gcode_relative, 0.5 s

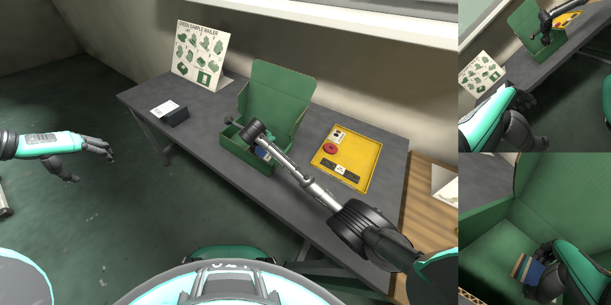R 528 -117 798, 0 0 -100, 79 -61 0, 51, tips 14 14 124, 20 80 125, 4 81 125, -13 81 121, -28 78 109. L 335 364 956, -1 0 -100, -71 71 1, 66, tips 15 -6 124, 21 -88 125, 4 -88 125, -13 -89 121, -27 -91 109. Base. Head 0 47. Camera 125 0 1306, 60 0 -80, 0 -100 0

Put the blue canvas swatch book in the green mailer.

T1 G91 G1 X0.0 Y0.0 Z0.0 A0.0 B0.0 C0.0 S64.5
T1 M100 (thumb) -0.3 -25.6 2.8
T1 M100 (index) -0.1 15.8 1.1
T1 M100 (middle) -0.3 12.9 1.0
T1 M100 (ring) -1.0 8.5 -0.1
T1 M100 (little) 0.1 11.0 0.0
T2 G91 G1 X0.0 Y0.0 Z0.0 A0.0 B0.0 C0.0 S66.6
